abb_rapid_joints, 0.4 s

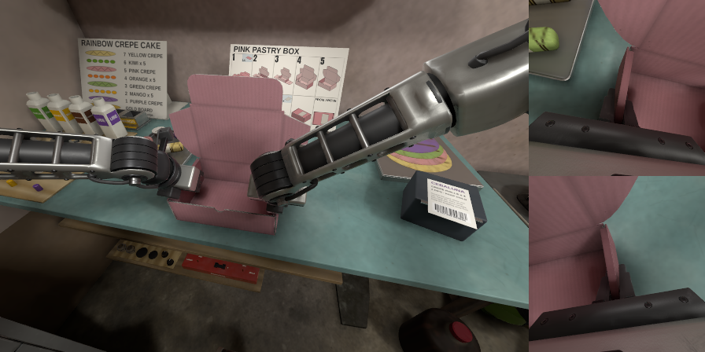R joints 113 -3 -125 103 -112 61 -65, 458 41 23, 57 0 -82, 0 -100 0, 9. L joints 105 67 -122 126 -130 58 -106, 455 267 23, 56 0 -83, 0 -100 0, 9. Torso joints 307. Base. Camera 122 15 388, 74 14 -66, 18 -98 0
T_ROB_R: MoveAbsJ [112.8,-2.8,-124.6,102.6,-111.5,60.5,-65.5], vmax, fine, tool0;
T_ROB_R: g_MoveTo 9.2;
T_ROB_L: MoveAbsJ [105.2,67.1,-121.8,126.3,-130.0,57.9,-106.5], vmax, fine, tool0;
T_ROB_L: g_MoveTo 8.8;
Set_torso [307.1];
Set_base [0.0,0.0,0.0];

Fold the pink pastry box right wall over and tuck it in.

T_ROB_R: MoveAbsJ [110.4,-2.3,-125.5,93.6,-109.2,57.4,-74.0], vmax, fine, tool0;
T_ROB_R: g_MoveTo 7.2;
T_ROB_L: MoveAbsJ [103.8,61.4,-120.2,117.1,-126.7,54.4,-109.6], vmax, fine, tool0;
T_ROB_L: g_MoveTo 0.0;
Set_base [0.1,-0.1,0.0];
